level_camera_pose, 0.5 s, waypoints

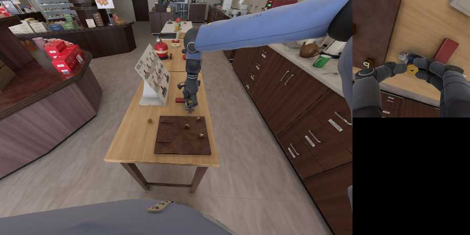R 87 497 579, 1 100 0, -29 0 96, 15, tips 0 -21 158, 15 13 159, -15 21 160. Camera 1368, 0 74 68, 100 0 0
R522624395501600500471500596015t500500500i500500500m500500500

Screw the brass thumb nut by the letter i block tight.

R522624395500600500471500596035t500488502i500515500m500511500
